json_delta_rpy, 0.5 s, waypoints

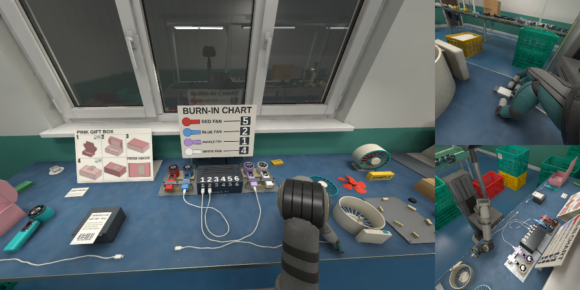R 290 -312 -1, -1 -57 -82, -100 2 0, 16, tips 14 19 90, 14 59 91, 6 36 62. Base. Camera 29 155 618, 85 -4 -53, -4 -100 0

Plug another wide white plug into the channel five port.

{"arm": {"position": {"x": -0.1, "y": 0.2, "z": -1.7}, "rotation": {"roll": 0.1, "pitch": 0.0, "yaw": 0.0}, "grip": 0.10, "thumb": {"thumb_x": 0.2, "thumb_y": 5.0, "thumb_z": -0.1}, "index": {"index_x": 0.7, "index_y": -6.3, "index_z": -0.2}, "middle": {"middle_x": 0.0, "middle_y": 0.0, "middle_z": 0.1}}, "base": {"forward": 0.1, "left": 0.0, "turn_left": 0.0}}
